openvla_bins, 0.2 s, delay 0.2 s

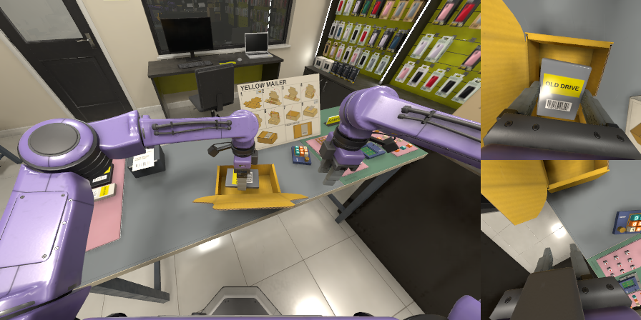R 252 44 469, 0 70 72, 4 -71 70, 36. L 7 58 562, 0 70 71, 4 -71 70, 80. Base. Head 0 46. Camera 531, 0 -70 -72

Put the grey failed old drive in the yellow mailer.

128 128 128 128 128 128 98 128 136 136 128 127 128 246 128 128 128 128 128
